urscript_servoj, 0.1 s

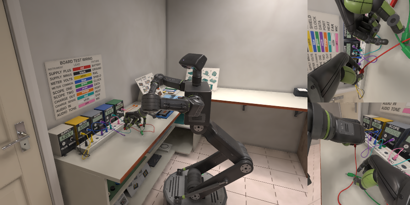R joints 100 27 -112 114 61 -29 88, 405 80 55, -28 47 -84, 87 49 -2, 10, tips 15 29 124, 15 65 125, 6 44 75, -10 40 66, -22 39 60. L joints 114 44 -125 133 28 -73 56, 486 189 92, 49 49 -72, -78 62 -10, 1, tips 15 -35 125, 16 -56 126, 6 -45 63, -10 -42 56, -22 -41 51. Torso joints 289. Base. Camera 90 1328 665, 16 -93 -32, -99 -16 -2
servoj([1.7385, 0.4740, -1.9491, 1.9864, 1.0617, -0.4984, 1.5431]) # right
rq_move(228) # right
set_thumb([0.015, 0.029, 0.124]) # right
set_index([0.015, 0.065, 0.125]) # right
set_middle([0.006, 0.044, 0.075]) # right
set_ring([-0.010, 0.040, 0.066]) # right
set_little([-0.022, 0.039, 0.060]) # right
servoj([1.9946, 0.7708, -2.1894, 2.3209, 0.4849, -1.2793, 0.9792]) # left
rq_move(253) # left
set_thumb([0.015, -0.035, 0.125]) # left
set_index([0.016, -0.056, 0.126]) # left
set_middle([0.006, -0.045, 0.063]) # left
set_ring([-0.010, -0.042, 0.056]) # left
set_little([-0.022, -0.041, 0.051]) # left
set_torso([0.289])
set_base([0.000, 0.000, 0.0000])

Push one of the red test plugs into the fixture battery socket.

servoj([1.7401, 0.4266, -1.9656, 1.9349, 1.1280, -0.4389, 1.4613]) # right
rq_move(229) # right
set_middle([0.006, 0.044, 0.074]) # right
set_little([-0.021, 0.039, 0.059]) # right
rq_move(255) # left
set_thumb([0.017, -0.053, 0.119]) # left
set_index([0.019, -0.040, 0.119]) # left
set_little([-0.021, -0.041, 0.051]) # left
set_base([0.000, 0.000, -0.0001])
